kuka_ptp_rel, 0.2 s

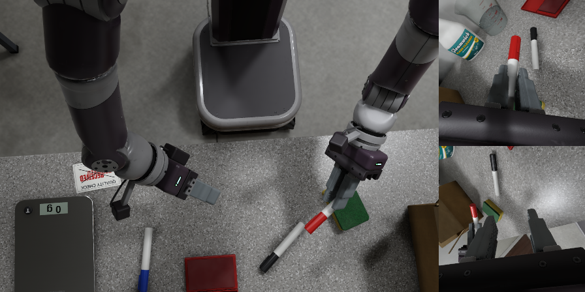R joints 17 34 43 79 72 42 133, 501 -173 176, 29 58 -76, -44 -63 -64, 46. L joints -7 21 91 52 -21 -42 139, 533 78 135, 78 -33 -53, -63 -47 -62, 15. Torso joints 884. Camera 547 -145 968, -15 1 -99, 7 100 0

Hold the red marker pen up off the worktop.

R: PTP_REL {A1 2.50, A2 -2.35, A3 1.44, A4 0.20, A5 -1.03, A6 -0.63, A7 -7.64}
L: PTP_REL {A1 -2.37, A2 -0.14, A3 -0.97, A4 -0.90, A5 14.30, A6 6.33, A7 -9.79}
L: GRIP(0.0)
